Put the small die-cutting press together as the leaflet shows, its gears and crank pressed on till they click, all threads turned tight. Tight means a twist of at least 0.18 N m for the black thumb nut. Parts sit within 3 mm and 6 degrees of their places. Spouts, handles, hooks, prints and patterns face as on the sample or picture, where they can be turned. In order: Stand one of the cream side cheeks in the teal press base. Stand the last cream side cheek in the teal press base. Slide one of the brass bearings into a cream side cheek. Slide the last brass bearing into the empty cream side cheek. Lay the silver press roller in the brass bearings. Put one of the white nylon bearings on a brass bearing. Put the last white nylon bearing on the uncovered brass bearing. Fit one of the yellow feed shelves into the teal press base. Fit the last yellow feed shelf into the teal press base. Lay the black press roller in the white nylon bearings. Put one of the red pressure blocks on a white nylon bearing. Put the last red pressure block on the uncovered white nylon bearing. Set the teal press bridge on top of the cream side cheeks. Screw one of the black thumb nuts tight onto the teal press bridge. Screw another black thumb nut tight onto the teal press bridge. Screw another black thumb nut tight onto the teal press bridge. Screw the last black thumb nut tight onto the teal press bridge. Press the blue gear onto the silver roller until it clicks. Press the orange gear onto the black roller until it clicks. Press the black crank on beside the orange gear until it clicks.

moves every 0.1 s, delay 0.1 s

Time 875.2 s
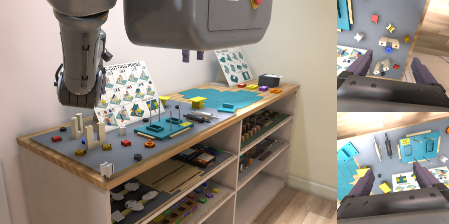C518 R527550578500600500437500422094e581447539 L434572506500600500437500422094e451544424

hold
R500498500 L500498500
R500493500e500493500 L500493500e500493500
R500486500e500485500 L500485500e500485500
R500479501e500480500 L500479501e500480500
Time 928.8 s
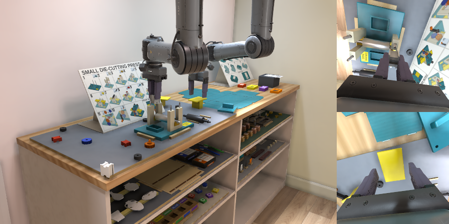C518 R539604638500600500574500433074e595534574 L487588562500600500422500563022e517534478

hold
L500503501
L500506501500501499500
L500506501
L500504501
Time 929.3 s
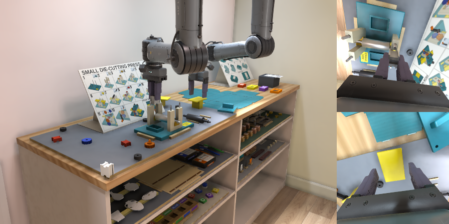C518 R539604638500600500574500433074e596534574 L487589562500600500422500563022e517534479

L500502500
hold
hold
hold
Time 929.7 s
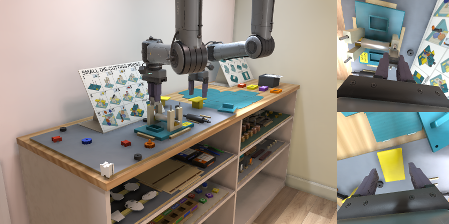C518 R539604638500600500574500433074e596534574 L487590562501600500423500563022e516534479

L500504500
L500509500
L500516500
L500520500
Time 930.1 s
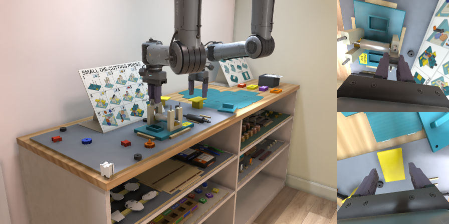C518 R539604638500600500574500433074e596534574 L487593562501600500423501563022e515534479

L500520500
L500515500
L500510500
L500507500500500500511
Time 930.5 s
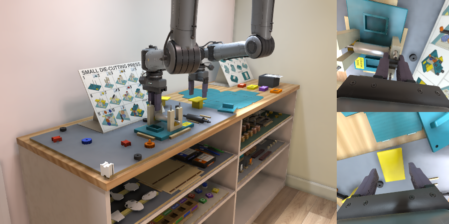C518 R539604638500600500574500433074e596534574 L487601562501600500423500563022e511534478

hold
hold
hold
hold
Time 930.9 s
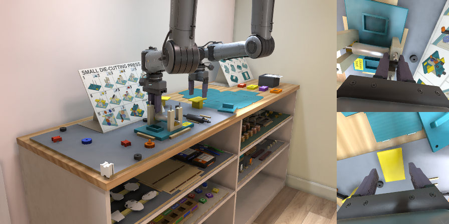C518 R539604638500600500574500433074e596534574 L487602562500600500423501563028e510534478

hold
L500499500
L500492500
L500483500
L500470498500498500500
